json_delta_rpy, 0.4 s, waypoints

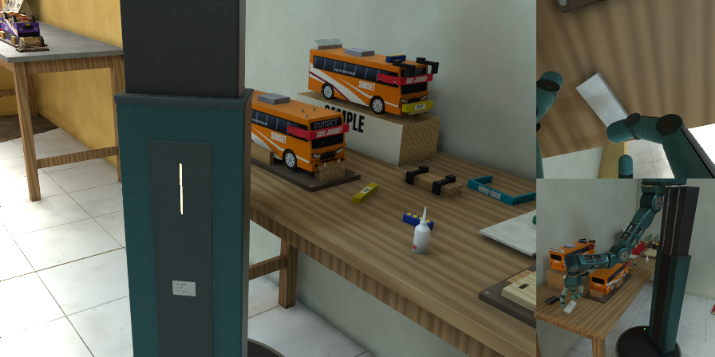R 544 61 70, 0 1 -100, 4 100 1, 92, tips 0 -80 153, -10 -6 133, -62 36 153. Base. Camera -1131 -245 481, 93 8 -36, 10 -99 3

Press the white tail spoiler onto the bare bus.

{"arm": {"position": {"x": -1.6, "y": 1.5, "z": -48.9}, "rotation": {"roll": -0.7, "pitch": -0.2, "yaw": 0.0}, "index": {"index_x": -0.9, "index_y": -0.5, "index_z": -0.8}, "middle": {"middle_x": 0.0, "middle_y": -0.1, "middle_z": 0.0}}}
